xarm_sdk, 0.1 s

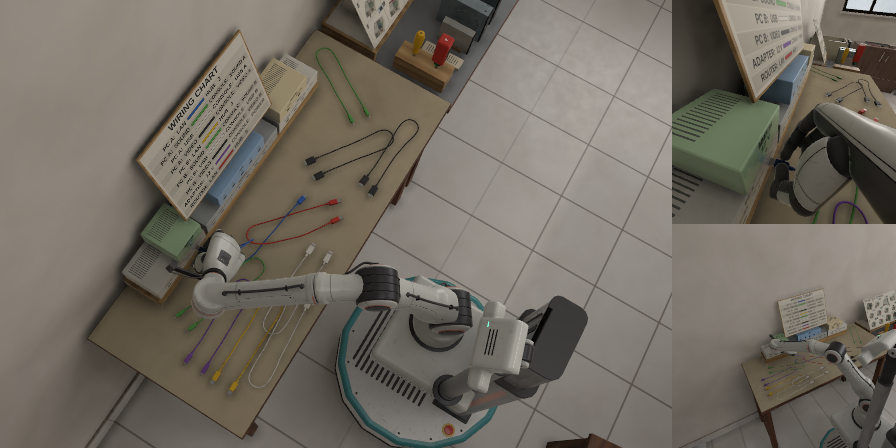R 737 209 72, 48 0 -88, 1 -100 0, 1, tips 25 50 155, 26 79 157, 9 64 88, -14 61 79, -31 59 72. Base. Camera 208 563 1973, 13 -31 -94, -85 -52 6
arm.set_servo_cartesian([737.5, 209.5, 71.9, 179.8, -28.5, 0.9])
arm.set_gripper_position(4)
arm.move_thumb(25.4, 49.5, 155.0)
arm.move_index(26.2, 78.6, 156.9)
arm.move_middle(9.5, 64.4, 88.4)
arm.move_ring(-14.3, 61.1, 79.2)
arm.move_little(-31.4, 59.3, 71.8)
base.move(0.0, 0.0, 0.0)

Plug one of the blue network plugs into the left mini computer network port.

arm.set_servo_cartesian([744.7, 209.9, 71.9, 179.8, -29.0, 0.7])
arm.set_gripper_position(0)
arm.move_thumb(27.4, 64.0, 147.5)
arm.move_index(28.8, 65.6, 149.4)
arm.move_middle(9.5, 63.4, 89.4)
arm.move_ring(-14.3, 61.1, 80.2)
arm.move_little(-30.4, 59.3, 72.8)
base.move(-0.2, -0.1, 0.0)
